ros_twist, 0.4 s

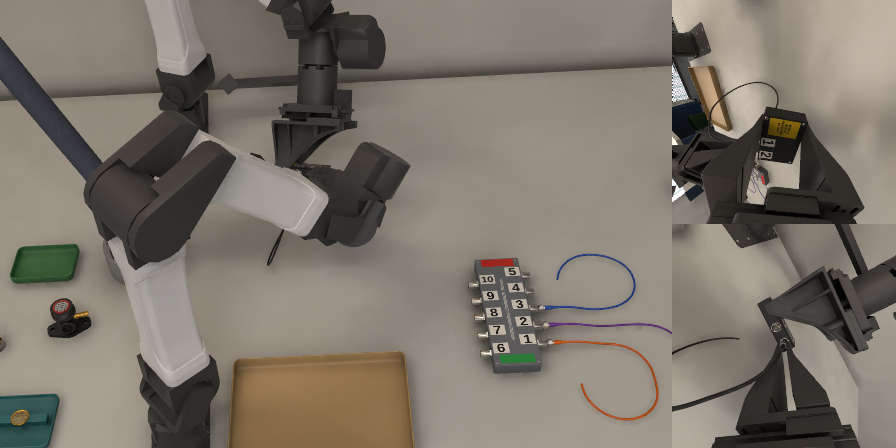R 253 23 109, 0 88 -48, 40 45 80, 7. L 220 85 84, -13 -57 -81, 33 75 -57, 49. Camera 226 -893 931, 4 71 -71, 99 -11 -4

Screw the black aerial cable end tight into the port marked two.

right_twist: {linear: {x: -0.009, y: -0.009, z: -0.003}, angular: {x: 0.33, y: 0.72, z: -0.53}}
right_gripper: {position: 0.005}
left_twist: {linear: {x: -0.009, y: -0.007, z: -0.002}, angular: {x: -0.04, y: -0.05, z: 0.04}}
left_gripper: {position: 0.039}
